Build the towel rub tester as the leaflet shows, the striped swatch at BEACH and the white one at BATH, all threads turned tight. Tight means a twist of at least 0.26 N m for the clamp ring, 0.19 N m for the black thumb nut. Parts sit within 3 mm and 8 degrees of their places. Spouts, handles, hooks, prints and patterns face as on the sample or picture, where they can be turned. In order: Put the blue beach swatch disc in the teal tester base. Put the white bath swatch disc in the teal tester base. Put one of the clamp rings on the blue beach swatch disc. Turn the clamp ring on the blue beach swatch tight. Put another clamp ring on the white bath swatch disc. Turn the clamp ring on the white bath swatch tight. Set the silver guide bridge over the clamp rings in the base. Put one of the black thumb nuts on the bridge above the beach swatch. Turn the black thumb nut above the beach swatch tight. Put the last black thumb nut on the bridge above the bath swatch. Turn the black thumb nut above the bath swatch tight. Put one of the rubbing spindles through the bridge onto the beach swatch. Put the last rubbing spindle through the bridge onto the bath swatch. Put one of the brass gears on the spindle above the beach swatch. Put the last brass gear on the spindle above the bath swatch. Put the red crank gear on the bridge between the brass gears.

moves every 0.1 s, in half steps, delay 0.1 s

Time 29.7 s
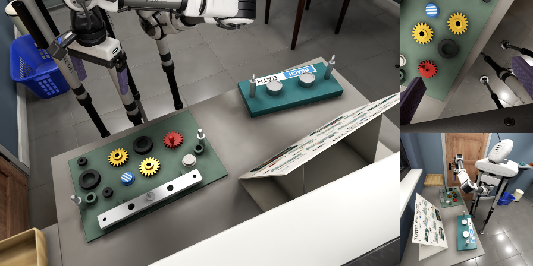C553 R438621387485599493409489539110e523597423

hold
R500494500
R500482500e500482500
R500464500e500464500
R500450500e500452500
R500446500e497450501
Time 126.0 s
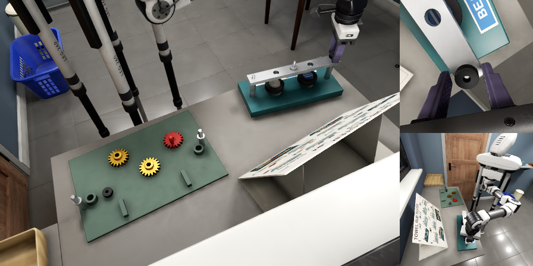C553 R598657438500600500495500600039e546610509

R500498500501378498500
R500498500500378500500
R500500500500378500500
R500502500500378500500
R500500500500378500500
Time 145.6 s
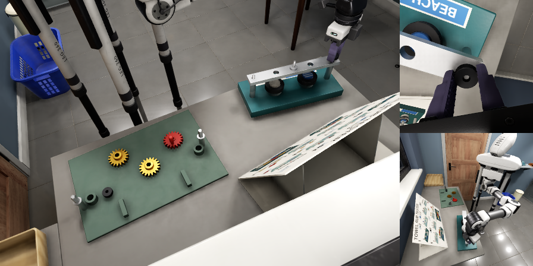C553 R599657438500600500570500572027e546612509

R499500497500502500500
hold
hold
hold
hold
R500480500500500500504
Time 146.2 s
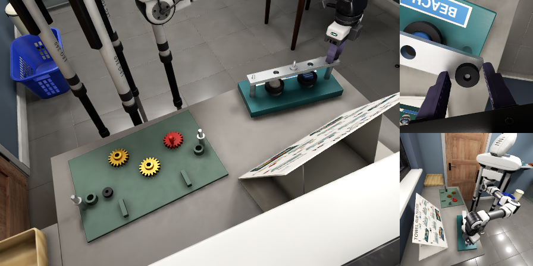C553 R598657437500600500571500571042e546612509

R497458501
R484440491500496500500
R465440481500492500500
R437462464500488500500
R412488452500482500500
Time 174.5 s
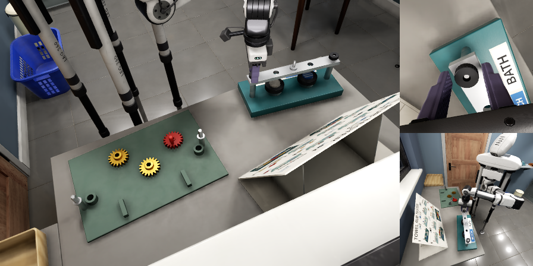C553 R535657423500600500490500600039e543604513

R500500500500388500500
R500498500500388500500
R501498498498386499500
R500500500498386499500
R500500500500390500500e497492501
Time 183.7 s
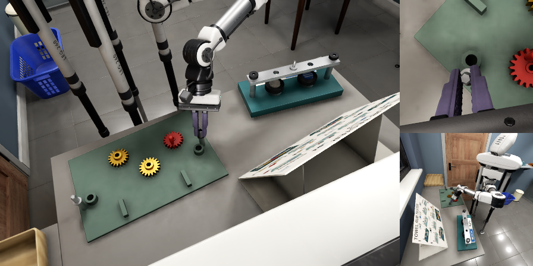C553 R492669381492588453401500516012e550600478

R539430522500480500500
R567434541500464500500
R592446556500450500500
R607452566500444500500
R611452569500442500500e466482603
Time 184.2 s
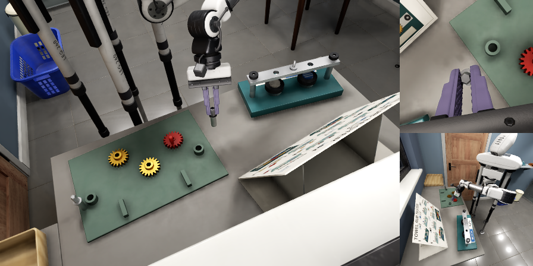C553 R505653388504588453400500492012e546591494

R611452569500442500500e473510588
R611454569500444500500e473514578
R612454570500444500500e467496569
R611452571500444500500
R608450572501446498500
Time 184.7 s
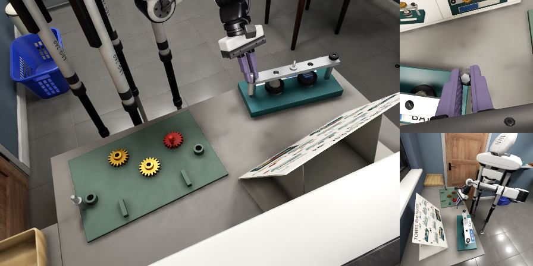C553 R533641406526588461417499444012e538591517

R608454572501448498500e474498538
R610462573500448500500e487518530
R608474572500450500500e489512524
R598504565501456498500e490506518
R584532555501464498500e494508513
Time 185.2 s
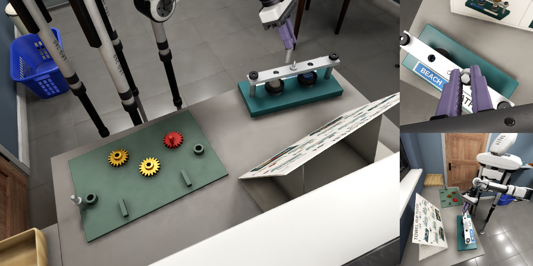C553 R562630425541588477451499413012e531590527

R559544538500476500500
R535538524500486500500
R515522510
R503508502501498498500
hold
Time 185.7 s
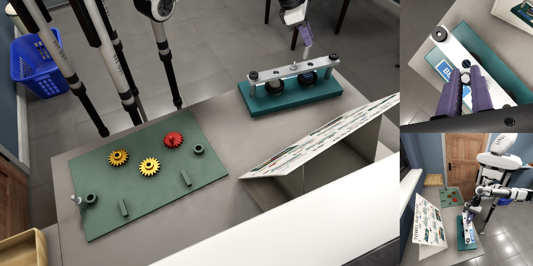C553 R575638434545588485470499405012e531593530

hold
R516510499
R533522498500498500500
R531528497
R517528497
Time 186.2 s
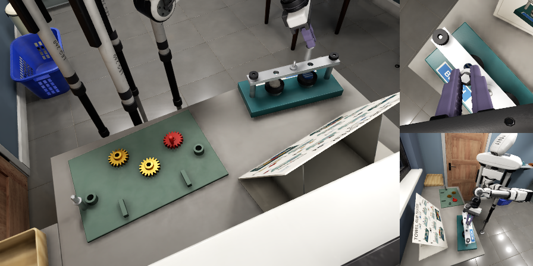C553 R579641434545588486471500404012e532594529

R506522499
R502518501
R500520500
R500528500
R500536500
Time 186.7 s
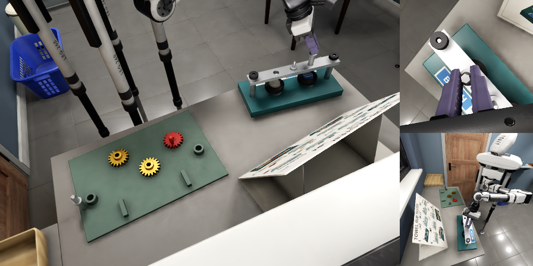C553 R581647433545588486471500404012e533597529

R500538500
R499534502
R500526500
R500514500
hold
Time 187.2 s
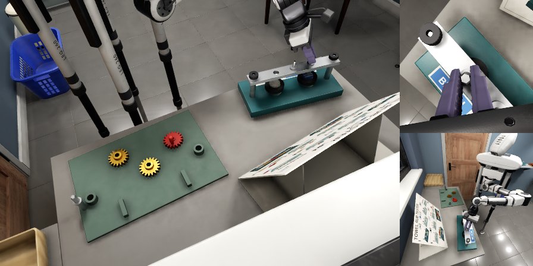C553 R581655433545588486471500404012e534601529

hold
R500508500502500501515
hold
hold
hold
hold
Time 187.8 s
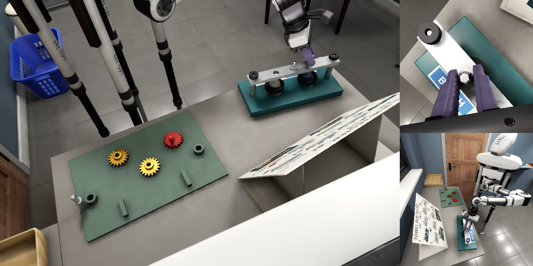C553 R581656433545588487471500404026e534601529

hold
hold
hold
R500478500500500500507
R497458498
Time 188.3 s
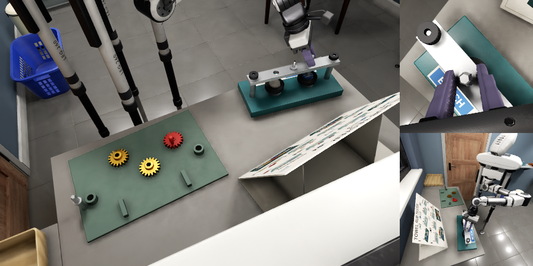C553 R581656433545588487471500404027e534601529

R488444492499504502500
R472446484499510502500
R448462467498520499500
R421486449499530497500
R403500436498538499500
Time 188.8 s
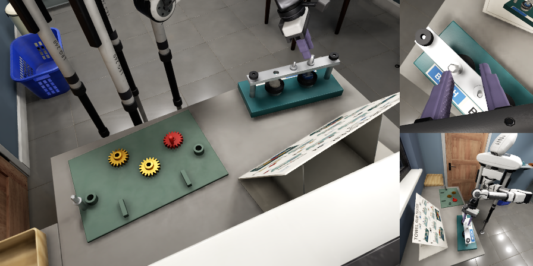C553 R573644428544588481461500408034e533596528

R394504432498542499500
R388504430498544499500
R386504429498544499500
R386504426498544499500
R384506428500544500500
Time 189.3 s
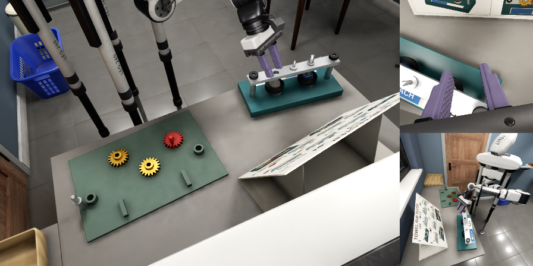C553 R545645411535587465430500429034e537596521

R384504428500544500500
R383504430497542501500
R383504430497542501500
R383504430497542501500
R385504431498542499500
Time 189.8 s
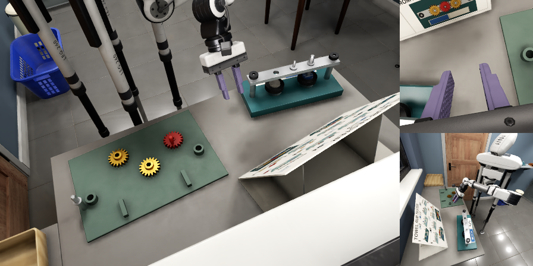C553 R514646393520586454408500460034e545594501

R384504433498542499500
R382502431497542501500
R382504431497542501500
R383504434497542501500
R383504434499540502500
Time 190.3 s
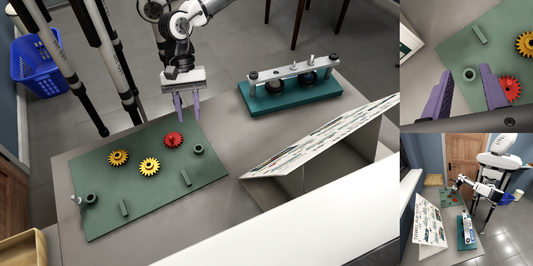C553 R484647375502586448400501497034e548593471

R383504434499540502500
R383504434497538501500
R384504435497538501500
R384504435497538501500
R384504435497538501500
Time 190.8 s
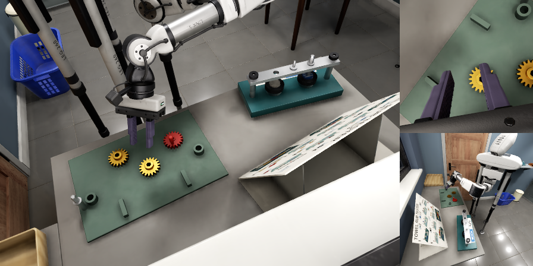C553 R454648358483585450405500532034e540594440

R383506437499538502500
R383508437499540502500
R388512438498540503500
R399522443496538502500
R412532452497536501500
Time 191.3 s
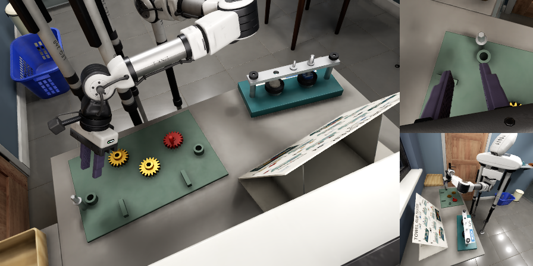C553 R424651342466584458422500563034e523600414

R438534467499528502500
R461528478499520502500
R483516489
hold
R501500498500500500500
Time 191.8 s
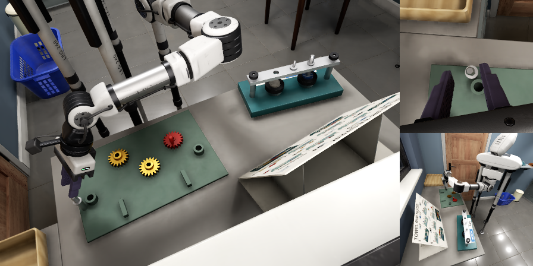C553 R411657335458584464435500576034e512608404

R503500499
hold
R500502500
R494516498
R489532495
R487544494
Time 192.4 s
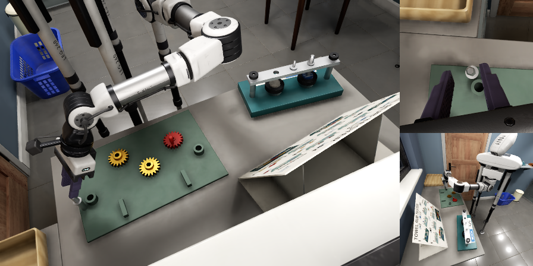C553 R411658335458584464436500576034e512608403

R492550494
R497544498
R498534499
R500518500
R500506500
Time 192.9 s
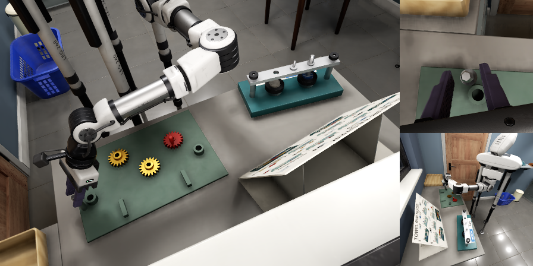C553 R409669334458584465436500576034e510614401

hold
R500500500500500500466
hold
hold
hold
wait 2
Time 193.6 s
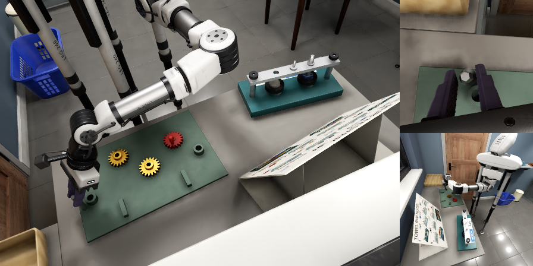C553 R409670334458584465436500576017e510614401

hold
hold
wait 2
R500478500
R502458501
R517440504500492500500
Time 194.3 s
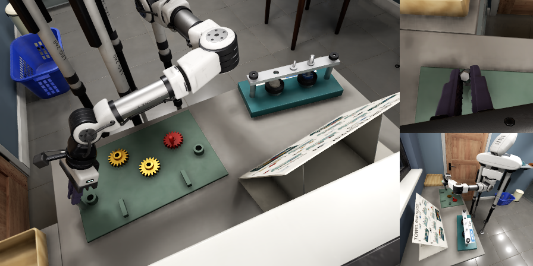C553 R409667334458584465435500576012e510613402

R538438509500482500500
R574448516500468500500
R602464524500456500500
R619472531500448500500
R623474536500444500500
